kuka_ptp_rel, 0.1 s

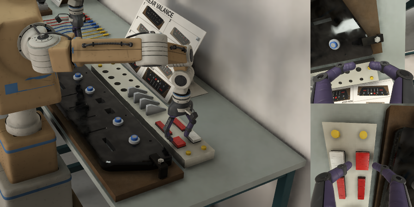R joints 98 33 -125 78 -61 12 -44, 450 -342 45, 0 0 -100, -100 0 0, 45, tips 0 -32 146, 0 30 146. L joints 115 45 -119 121 -72 9 64, 337 299 140, 0 0 -100, 17 99 0, 26, tips 0 22 130, 0 -21 130. Torso joints 534. Base. Camera -335 -1500 1031, 43 73 -52, 87 -49 4

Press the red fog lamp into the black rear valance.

R: PTP_REL {A1 -0.46, A2 -0.02, A3 -0.12, A4 -0.49, A5 0.44, A6 0.19, A7 -0.57}
R: GRIP(45.7)
